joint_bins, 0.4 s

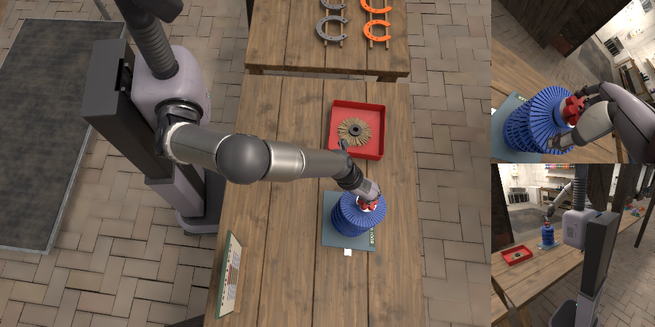R joints 142 30 7 107 74 29 -81, 545 -264 257, 1 0 -100, 91 -41 1, 47, tips 13 -2 104, 17 79 106, 5 37 62, -9 34 56. Torso joints 845. Base. Camera 281 -511 1141, -6 38 -92, 100 -3 -8

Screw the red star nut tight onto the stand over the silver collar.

116 123 131 106 153 120 101 157 128 128 128 126 130 127 128 128 128 128 128 128 128 128 128 128
